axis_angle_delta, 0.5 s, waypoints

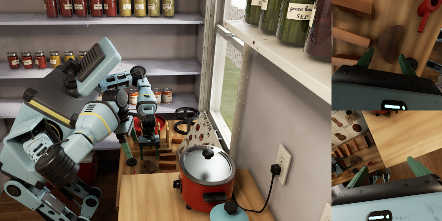R 442 -234 370, 26 0 -97, 0 -100 0, 110. L 462 114 59, 5 -26 -96, -99 -16 0, 70. Base. Camera 638 -1146 1004, -6 89 -46, 100 8 1

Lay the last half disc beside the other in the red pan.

right position: 0.0 0.0 0.0
left position: -0.1 -0.2 -4.4; rotation: 0.39 0.91 -0.14 0.5
base: 0.0 0.0 0.0
